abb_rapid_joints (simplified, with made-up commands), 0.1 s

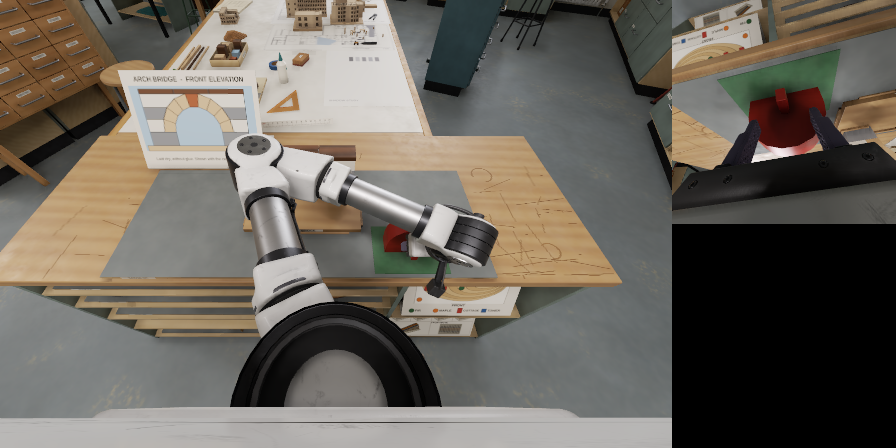R joints -27 90 97 144 120 98 64, 547 -203 104, 47 -1 -88, 0 100 -1, 69. Torso joints 632. Base. Head 0 55. Camera 242 0 633, 57 0 -82, 0 -100 0
MoveAbsJ [-27.4,90.1,96.6,144.4,120.4,98.1,63.9], v10, fine, tool0;
g_MoveTo 69.0;
Set_torso [632.1];
Set_base [0.0,0.0,0.0];
Set_head [0.0,54.9];

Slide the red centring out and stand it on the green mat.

MoveAbsJ [-28.6,95.0,85.2,143.2,103.4,97.3,66.5], v500, fine, tool0;
g_MoveTo 72.5;
Set_torso [631.2];
Set_base [0.0,0.1,0.0];
